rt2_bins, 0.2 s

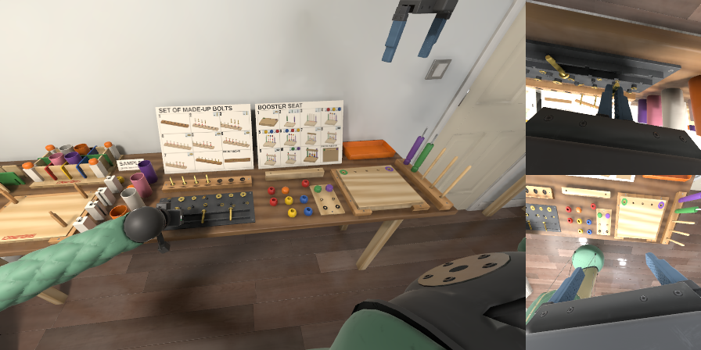R 490 -555 525, 0 0 -100, 0 -100 0, 110. L 671 73 44, 68 -21 -71, 35 94 5, 6. Base. Camera 136 -36 619, 69 -30 -66, -40 -92 0

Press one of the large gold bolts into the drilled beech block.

0 128 128 128 128 128 128 0 138 111 142 176 119 77 255 128 128 128
